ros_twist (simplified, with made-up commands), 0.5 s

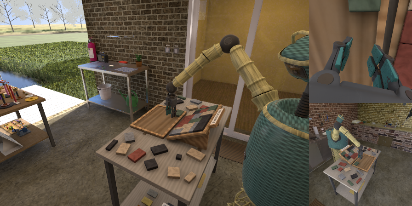R 731 -370 76, 0 0 -100, -91 40 0, 46. Base. Camera 318 775 756, 40 -81 -43, -90 -43 -1

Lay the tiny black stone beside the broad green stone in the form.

twist: {linear: {x: 0.009, y: 0.235, z: -0.001}, angular: {x: 0.00, y: 0.00, z: -0.49}}
gripper: {position: 0.046}
cmd_vel: {linear: {x: 0.000, y: 0.000}, angular: {z: 0.000}}
